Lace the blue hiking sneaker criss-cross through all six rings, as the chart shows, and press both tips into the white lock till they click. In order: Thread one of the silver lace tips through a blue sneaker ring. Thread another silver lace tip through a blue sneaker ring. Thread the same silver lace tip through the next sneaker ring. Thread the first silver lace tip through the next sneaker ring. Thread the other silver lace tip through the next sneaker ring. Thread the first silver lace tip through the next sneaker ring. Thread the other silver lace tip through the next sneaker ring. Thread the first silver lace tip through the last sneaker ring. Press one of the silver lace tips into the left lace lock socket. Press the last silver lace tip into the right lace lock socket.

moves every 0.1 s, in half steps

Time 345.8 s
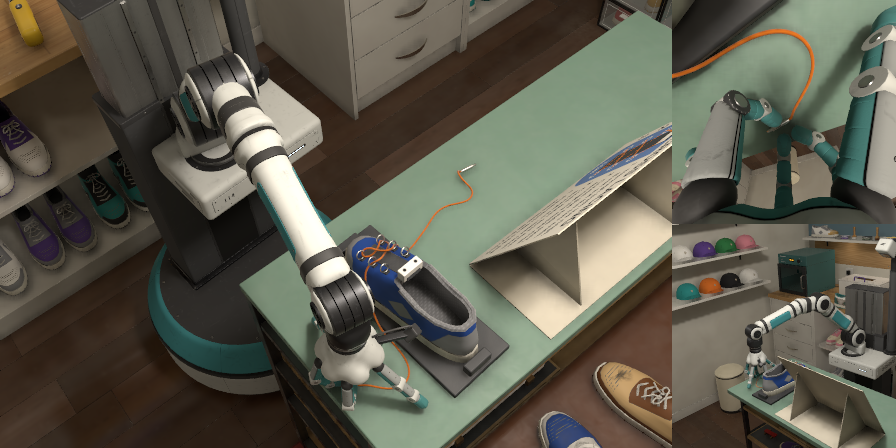C555 R489777368499600500434499425019t500482633i612464630m510514633r490514633l387463629e442699458

R498512500
R498508500
hold
Rt500501500
Rt500504500m497497500r502497500
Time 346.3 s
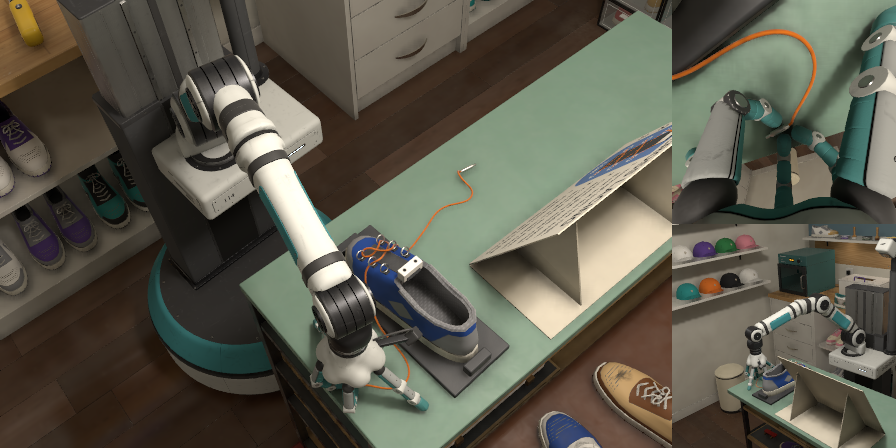C555 R489779368499600499434499425019t500483633i612464630m510514633r490514633l387463629e442700458

Rt500505500m497496500r503496500
Rt500505500m497496500r503496500
R498500502t500505500m497495500r503495500
Rt500505500m497496500r503496500
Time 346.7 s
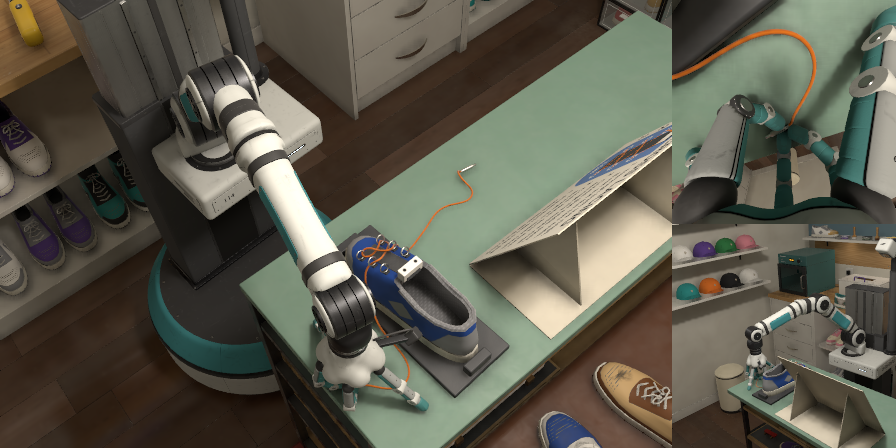C555 R489780368499600499434499425008t500489633i612464630m507509633r493510633l387463629e442700458

Rt500505500m497496500r503496500
Rt500501499m499499499r501499499
Rt500503497i499500500m497497497r503497497l501501501
Rt500505496i497501503m496496496r504496496l504502504
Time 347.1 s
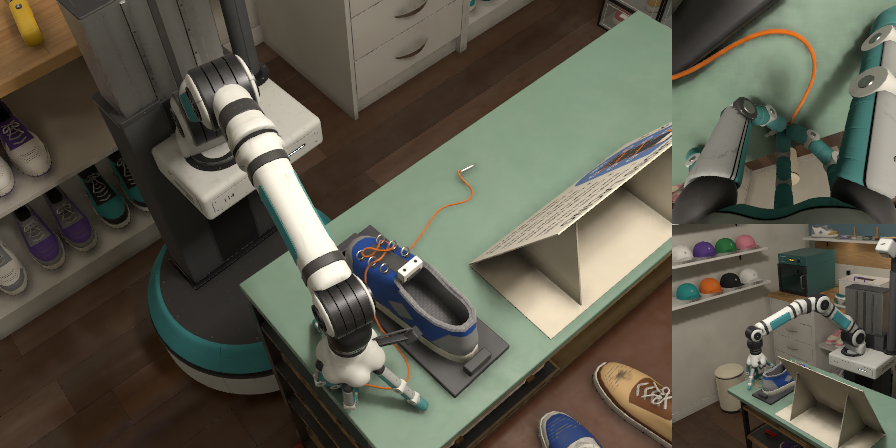C555 R489779368499600499434499425004t500491633i612464630m507508634r493508634l387463629e442700458

Ri494502505l507502506
Ri495502504l506502505
Ri495502504l506502505
Ri494502505l506502505
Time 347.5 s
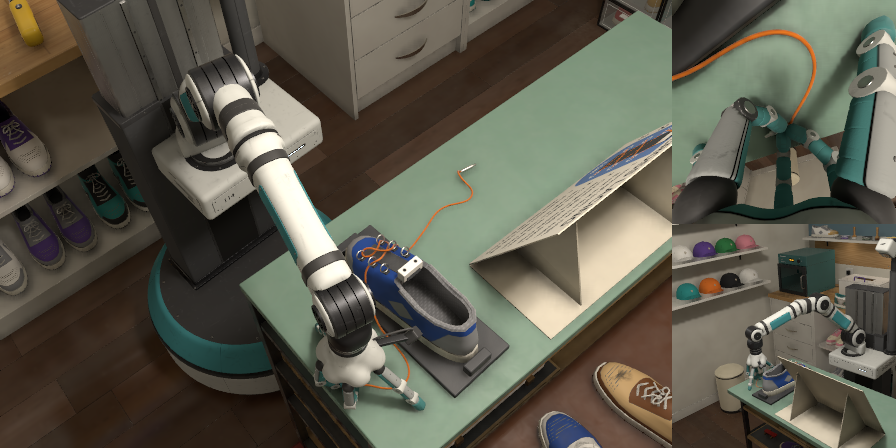C555 R489779368499600499434499425003t500492633i607465635m506508633r493508634l393465634e442700458

hold
hold
R496496502
R496490502
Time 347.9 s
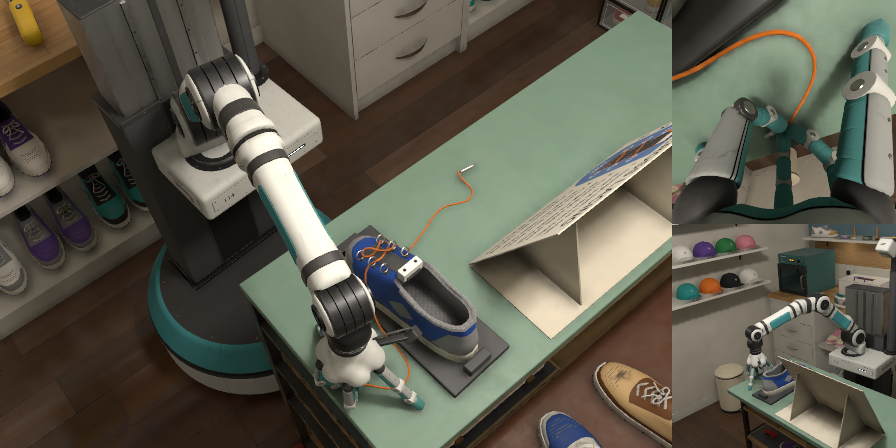C555 R489779368499600500434499425003t500492633i605466636m506507633r493508634l395466636e442700458

R494480506
R492470508
R492472506
R494482504
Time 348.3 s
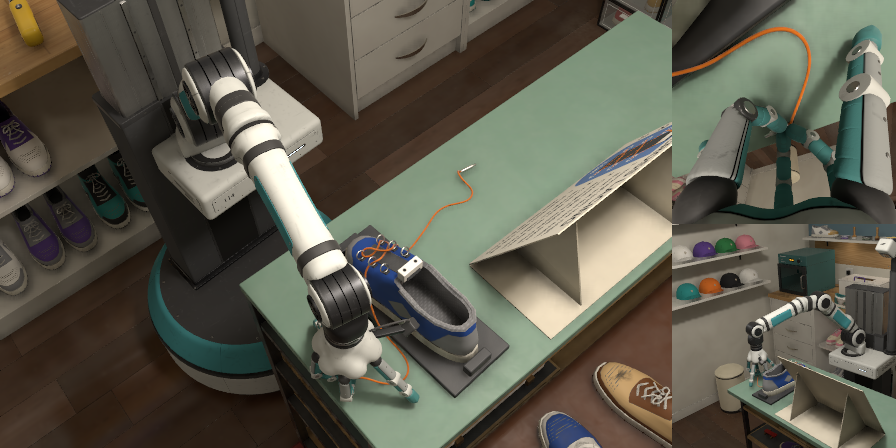C555 R487774370499600499434499425003t500492633i602467639m506507633r493508634l398467639e441698460

R498492502
hold
hold
R498498502
R498494502
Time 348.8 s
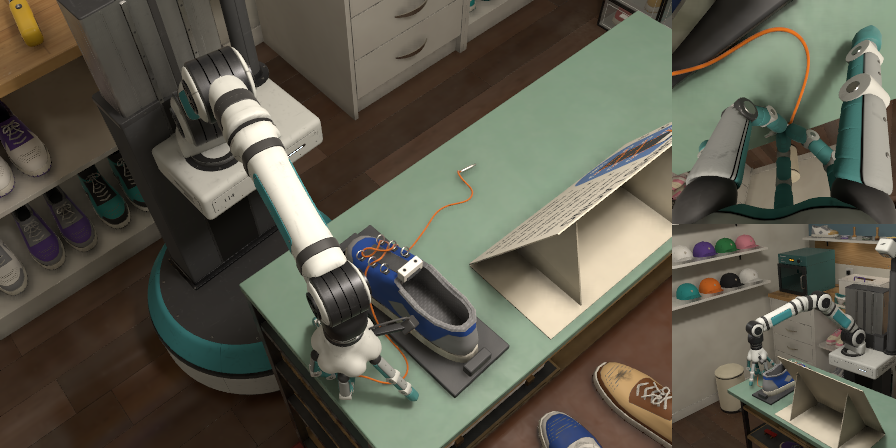C555 R487773370499600499434499425003t500492633i602467639m506507633r493508634l398467639e441698460

R496478502494502496500
R496456504488506493500
R494422508477512485500
R495396510467516480500
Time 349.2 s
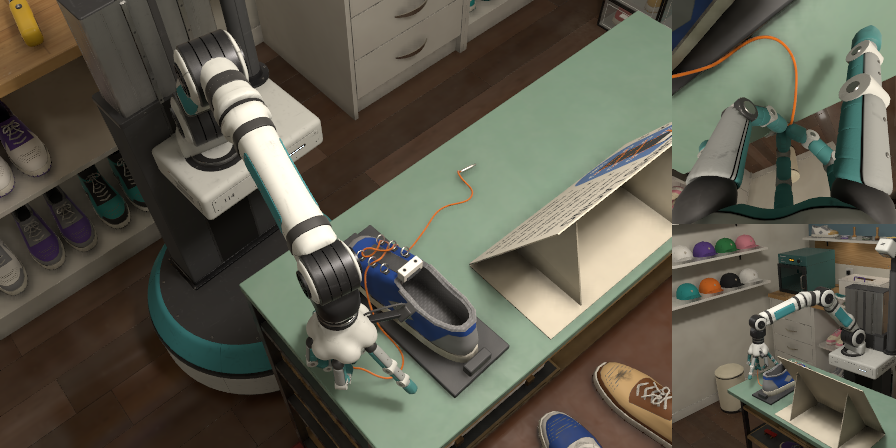C555 R487764370505599490430496429003t500492633i601467639m506507633r493508634l398467639e437691467

R495380512463518476500
R497380512463516476500
R503382512467514476500
R515384511469512474500
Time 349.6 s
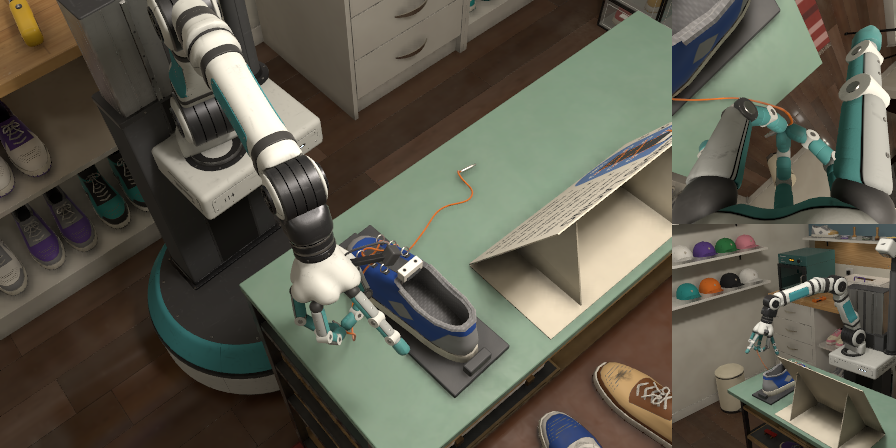C555 R487737372519590461420492440003t500492633i601467639m506507633r493508634l398467639e428680486

R535392514475506475500
R555400517481498481500
R569402518483494483500
R573404520483494483500
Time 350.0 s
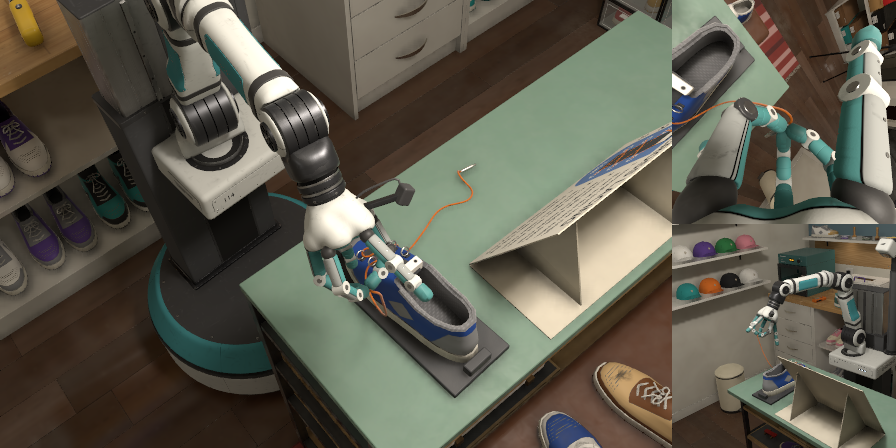C555 R497717374531580448418494442003t500492633i601467639m506507633r493508634l398467639e425678494

R571408520485494483500
R567414519487494483500
R567418521487494483500
R568422529489494483500
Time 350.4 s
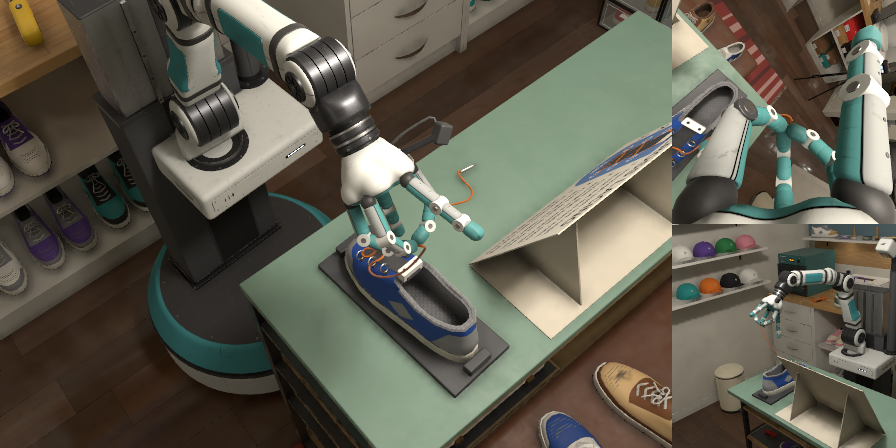C555 R514697378543569442420498439003t500492633i601467639m506507634r493508634l398467639e428678494

R562442543499498480500
R553464557507502480500
R548482568513504481500
R544494574519506481500t500504498i501500499l500500499
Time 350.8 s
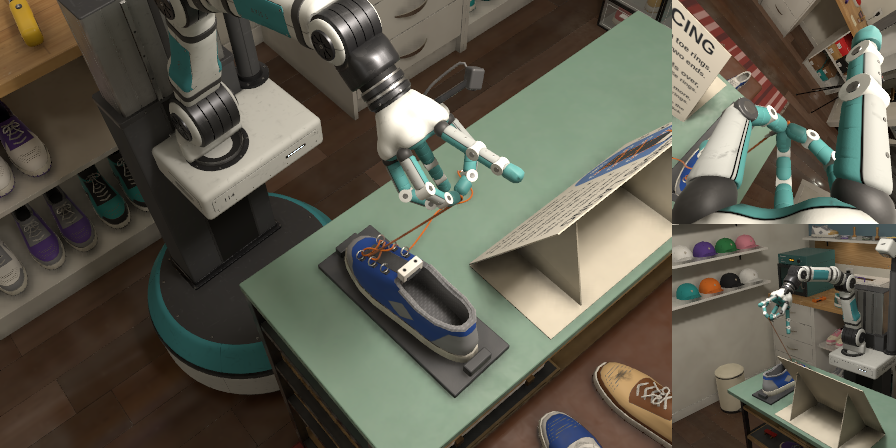C555 R528686389552563442421510440003t500492633i601467639m506507634r493508634l398467639e429678496

R542498574521506481500t500503498i502499498m497497497r503497497l498499499
R542496576521506483500i503499498l497499498
R544496576523506483500
R544496574523506483500i505498496l497499498
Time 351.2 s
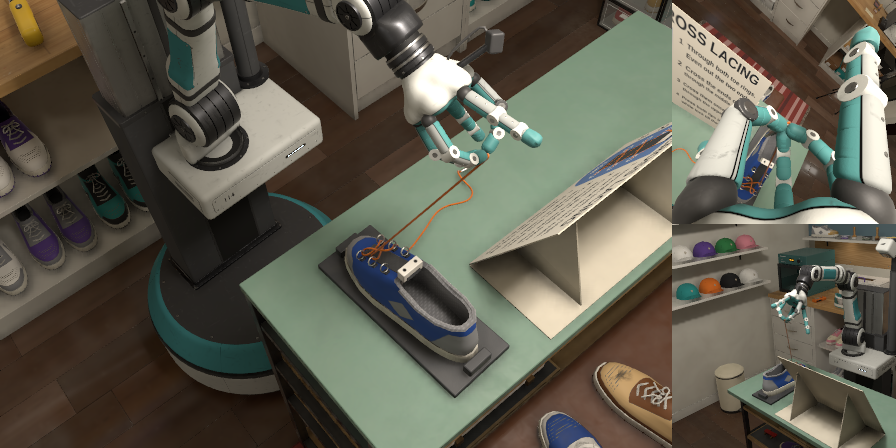C555 R538686406558564449420530447003t500492633i601467639m506508634r493508634l397466638e428677500

R542496568521506485500r503496497
R537496556517504487500t500504497i502499498
R529496519506500492500i501500499m496496497l501500501
R519496475494498498500i501500499r504496496l501501501
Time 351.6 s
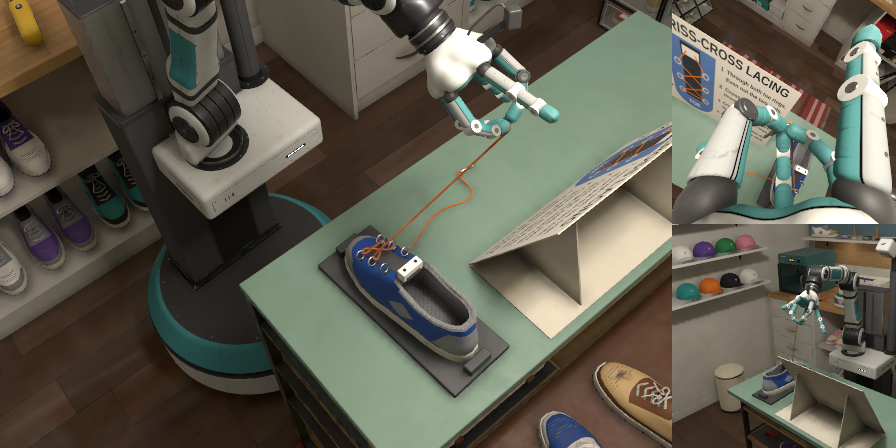C555 R549686419563564455423545455004t500492633i601467639m506508634r493508634l396466637e430678501

R513498441484494503500i501500499l501501501
R508502421478492505500l501501501
R502506414476492507500m497496496r504496496
R497510412478494509500
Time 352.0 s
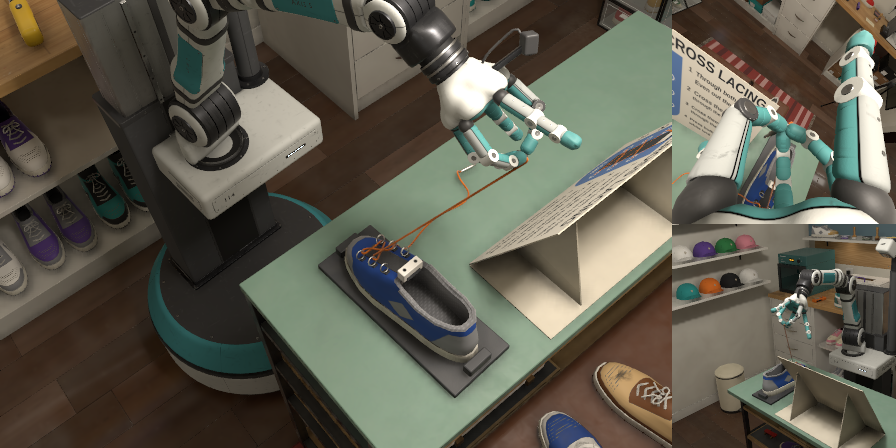C555 R551687403562560450423534446004t500492633i598468641m506508634r493508634l397467638e436680494

R494514414481496511500
R492518416481496511500t500503497
R492520418481496511500
R496526422482496509500t500504497m497496496
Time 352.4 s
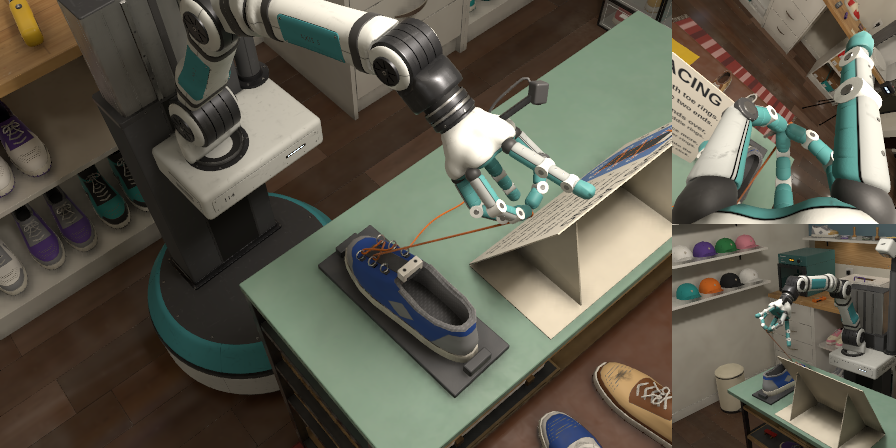C555 R550691384559558444423519439004t500492633i598468642m506508634r493508634l398467638e442684486

R509536433484496507500
R521546447486496503500
R530554462490496501500
R535558472492496498500
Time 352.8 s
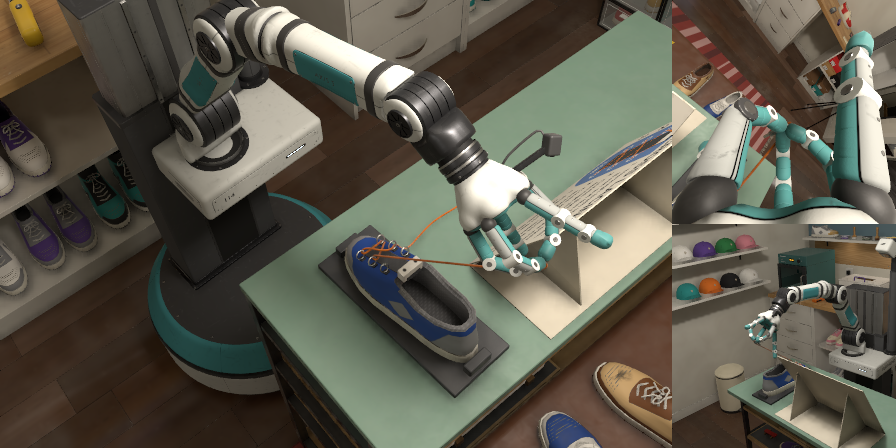C555 R555701371559555440425510435003t500492633i598468642m506508634r492508634l398467638e447689479

R531560480t500503497m497496497
R519558487t500503498i506498496r504497497l499499499
R488542503504500504500i507498495
R455530520511502509500l498499498
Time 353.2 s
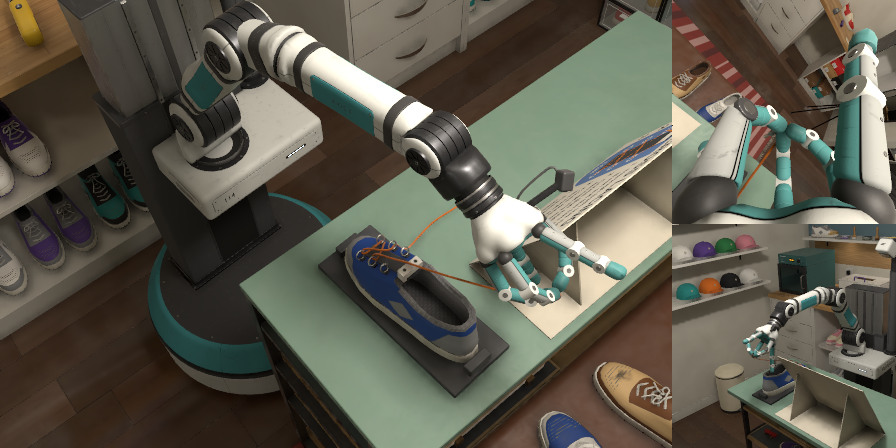C555 R560713368559554440425509434003t500492633i599468640m506507634r493508634l398467638e449690477

R432516532517506513500m497497497
R426514538521506515500
R428518542521506515500t500504497r504496497
R432522546519506515500i501499499m497496496l497499498
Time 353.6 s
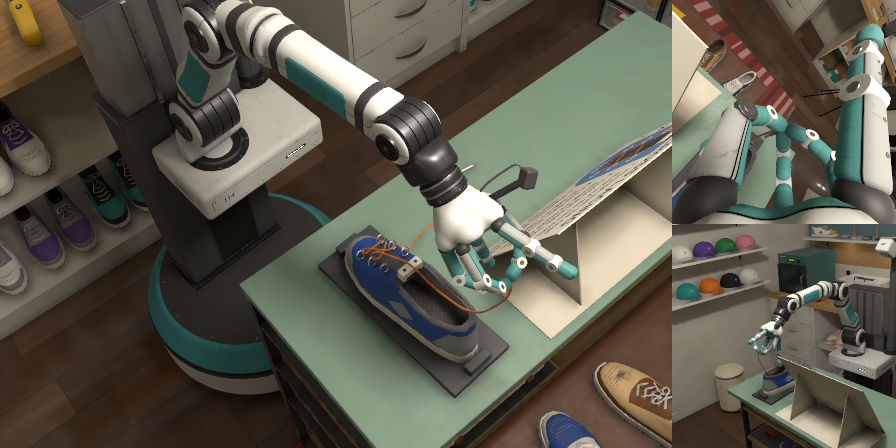C555 R543718377551568446422510439003t500492633i602467638m506507634r493508634l399467639e441685484

R437526551519504515500l498499498
R445528551517504513500r504496496
R460524540513504509500i501500500
R473516525510502505500l503501502
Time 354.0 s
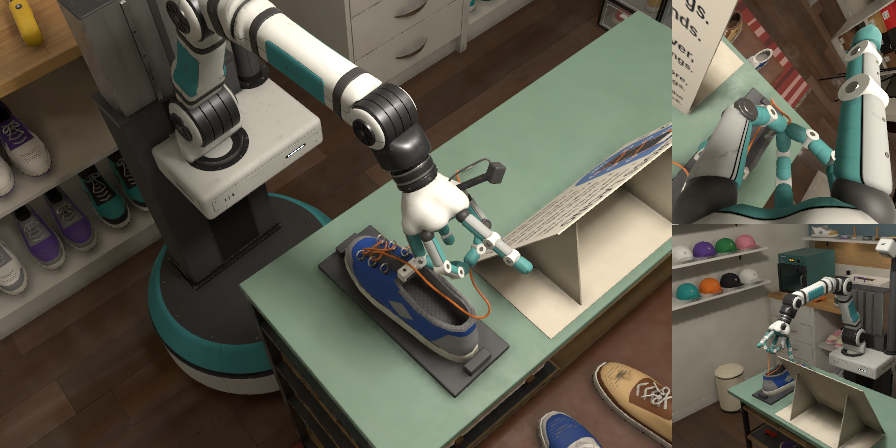C555 R532725387543577453419510442003t500492633i602467639m506507634r493508634l398467638e435681490

R485506513m497497497l505502503
Rt500503498r503497497l504502503
Ri499500500l502501501
hold
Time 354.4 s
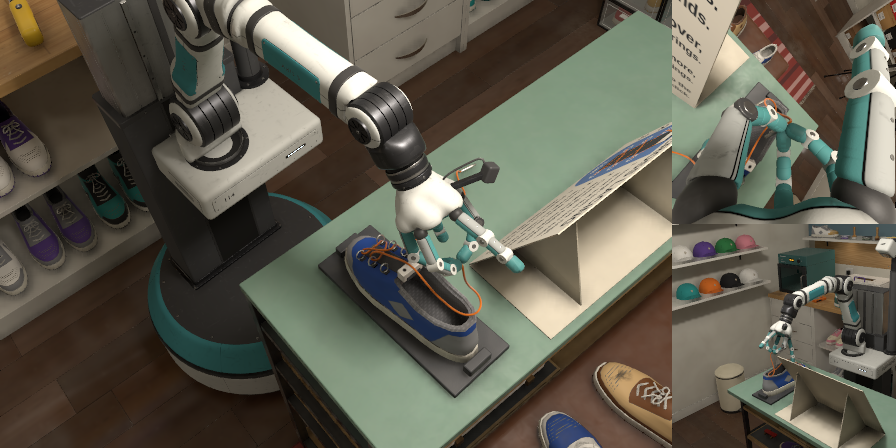C555 R530726389542579455419510443003t500492633i602467638m506507634r493508634l402468641e434680491

R498498500i499500501l499500499
Ri498501501
hold
Ri500500499
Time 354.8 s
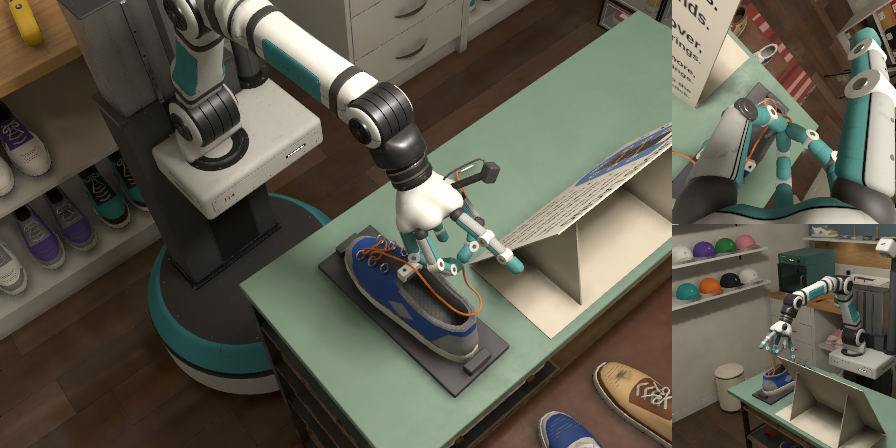C555 R530726389542579455419510443003t500491633i599468640m506507634r493508634l401468640e434680491

Ri501500500
hold
R496498498
Ri500500499
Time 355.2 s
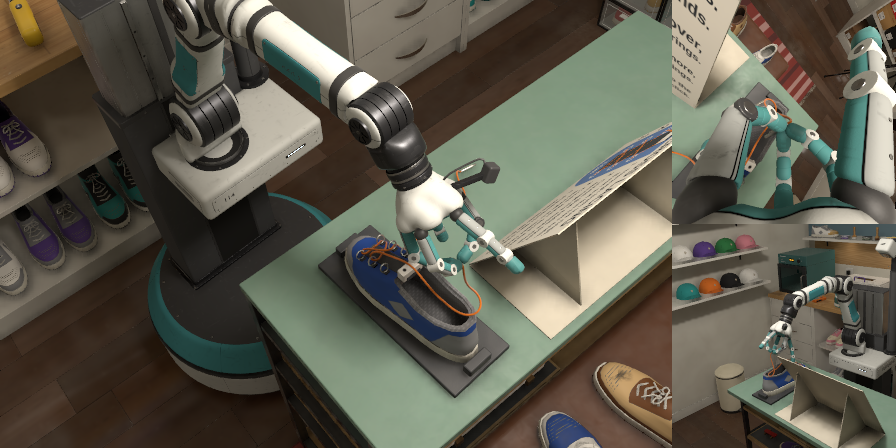C555 R530726389542579455419510443003t500491633i601467639m506507634r493508634l401468640e434680491

Ri502499499
Ri501499499
Ri499500500
Ri502499498
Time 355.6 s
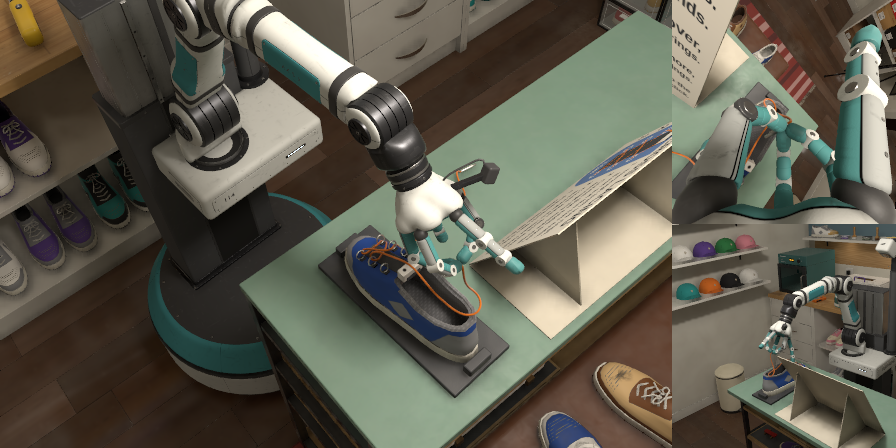C555 R530726389542579455419510443003t500491633i600467640m506507634r493508634l401468640e434680491

R494502506
R491508514498496502500
R485520527494494506500
R478536543492492506500
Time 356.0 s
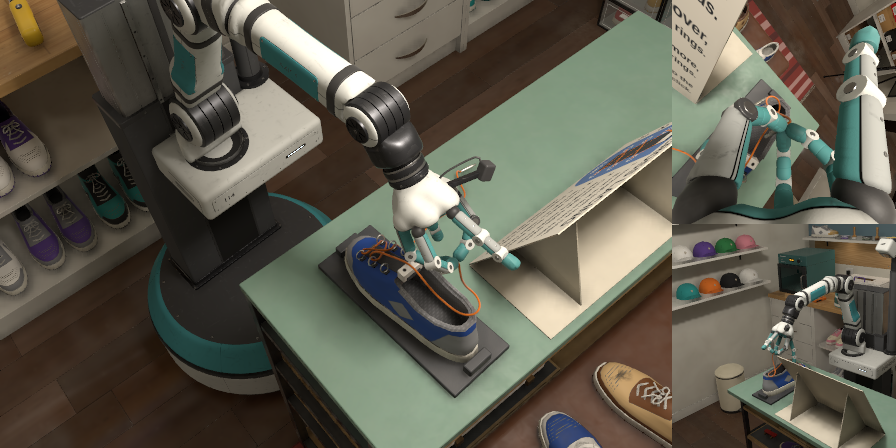C555 R529729392541579454420507441003t500491633i601467639m506507634r493508634l401468640e432679494

R473540549492492502500
R466536544494496496500
R462532538495500490500
R458528532495504484500
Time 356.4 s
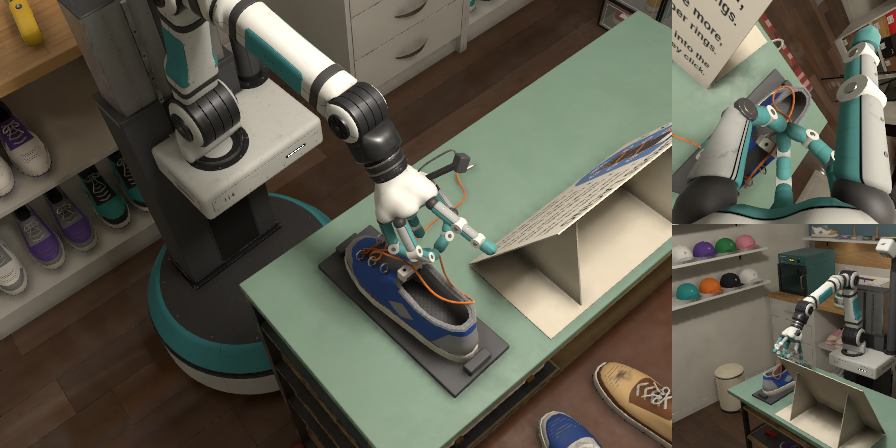C555 R522737402544575452422506438003t500491633i601467639m506507634r493508634l401468640e423676503

R461524528495508484500
R469522522497510486500
R479522513497510488500
R484520505497512490500
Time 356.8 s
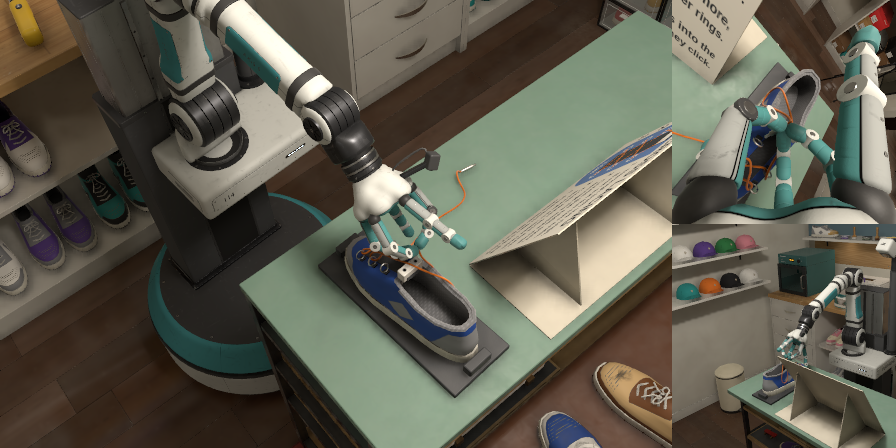C555 R516742406549568446419513443003t500491633i601467639m506507634r493508634l401468640e416676510

R490516501500510494500
R494510500500508496500
R496506500
hold
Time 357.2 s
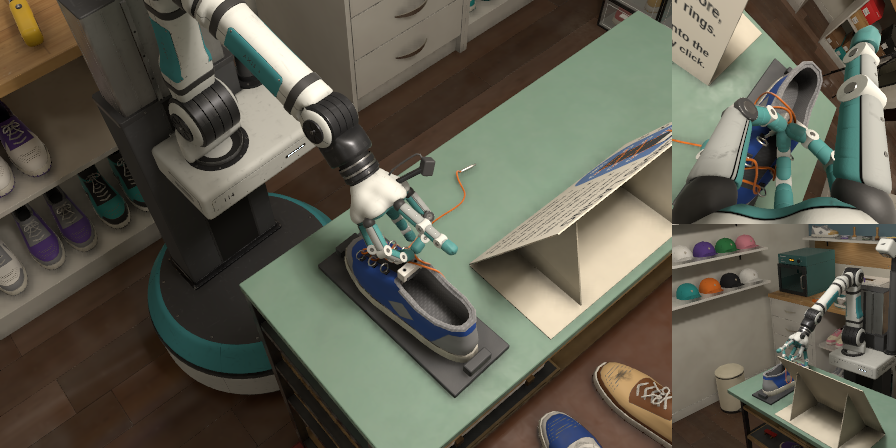C555 R515745406548566443416515448003t500491633i601467639m506507634r493508634l401468640e415676511

hold
R496498500500500498500
hold
hold
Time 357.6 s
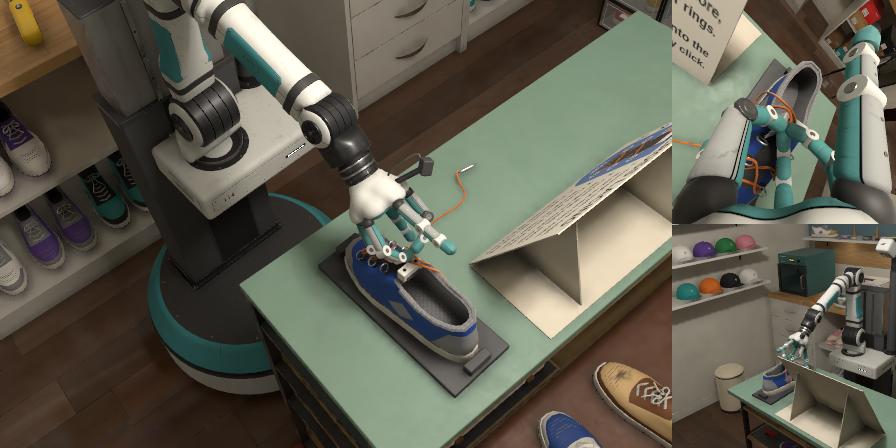C555 R515745406548566443416516448003t500491633i601467639m506507634r493508634l401468640e415676511

hold
R498500502
R496504504500498502500
R496508506500494506500
R496508508502492508500
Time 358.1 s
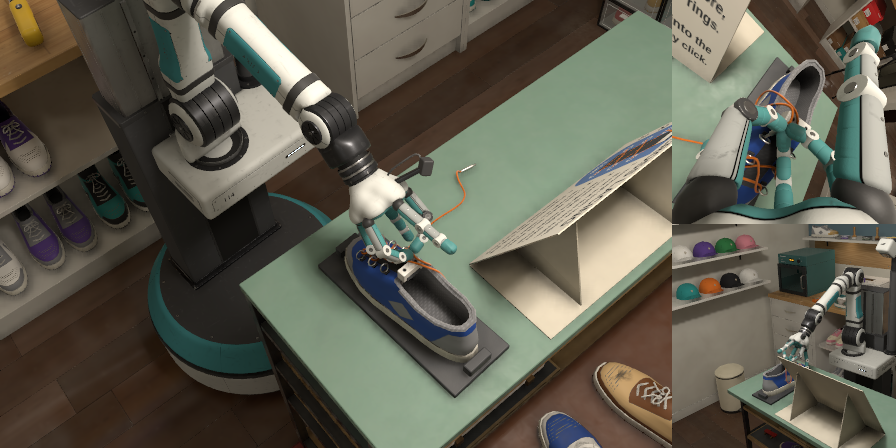C555 R514746407548567444417514446003t500491633i601467639m506507634r493508634l401468640e415676511

R496508506507492514500
R496510504511490517500
R498508502513488517500
R500506502515490515500
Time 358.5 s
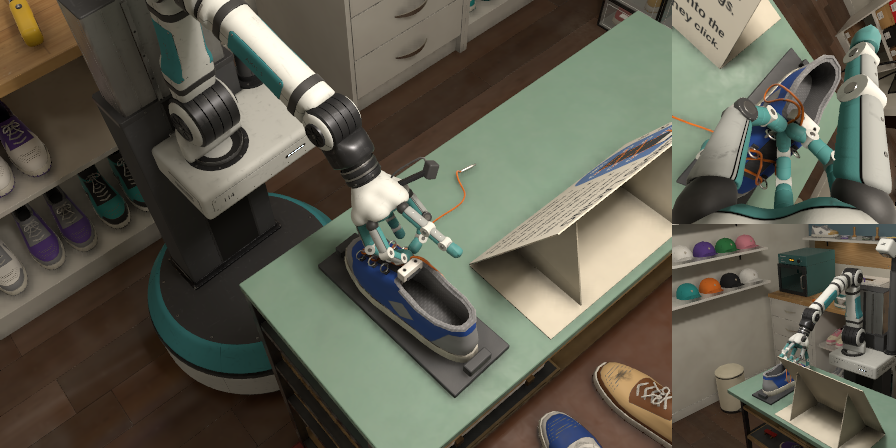C555 R514749409544575451419509441003t500491633i601467639m506507634r493508634l401468640e417676509

R500504502513494511500
R498504500511496509500
Rt500504497r503496497
Ri503499498l501500501
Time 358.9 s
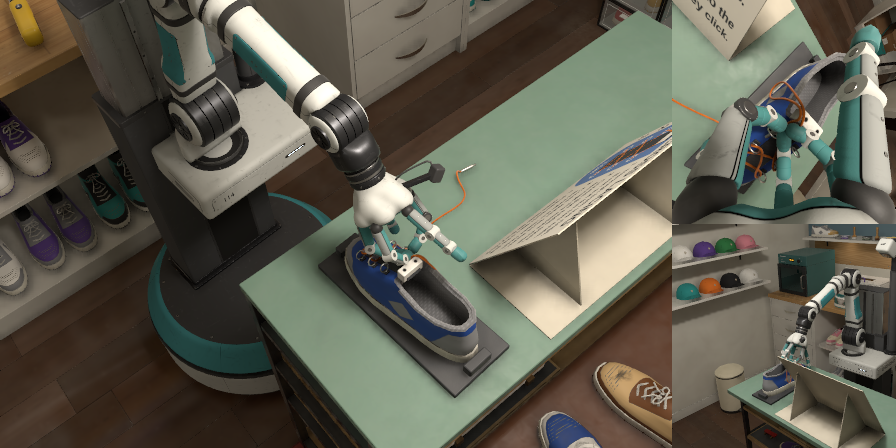C555 R514749409540582459421507439003t500491633i601467639m506507634r494509634l401468640e420676506

Rr503496496l503501502
Ri502500499l504501502
Rl504501502
Ri499501501
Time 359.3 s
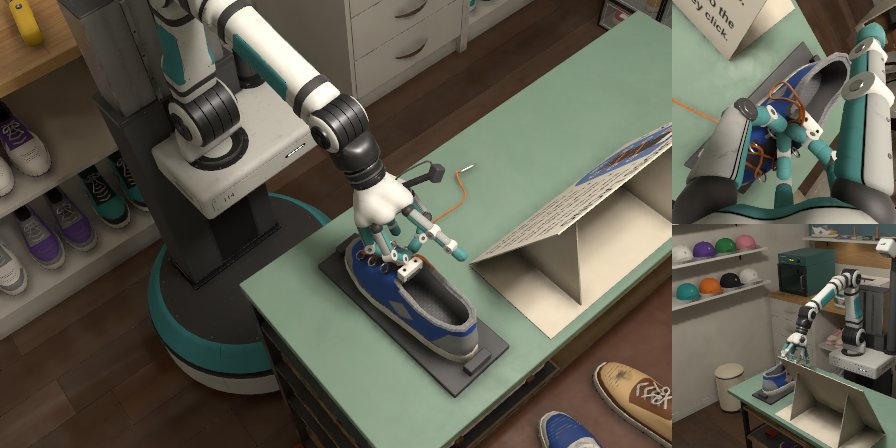C555 R514749409540582459421507439003t500492633i603467638m506507634r494509634l405469642e420676506

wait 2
R500502500t500503497i500500499l499500500
R498500500t500500498i504498496m499500498r501499498l492497495
R498500500t500496499i508497493m501503498r499502498l485495490
R496498502t500495500i509497493m502504499r498503499l486495490
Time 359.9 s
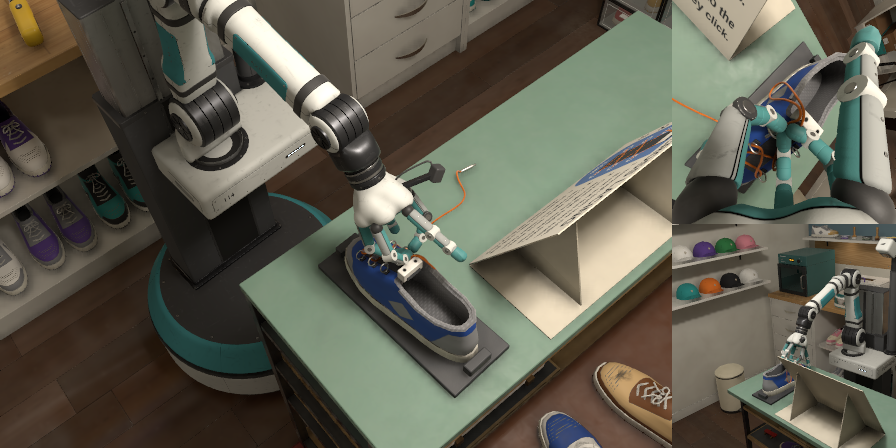C555 R514749409540582459421508439004t500490632i602467638m507507632r493509633l398467638e420676506

R494492504t500495501m502505500l489496491
R494484506
R495478510t500499500i504499496l497499497
R497474516i504499496
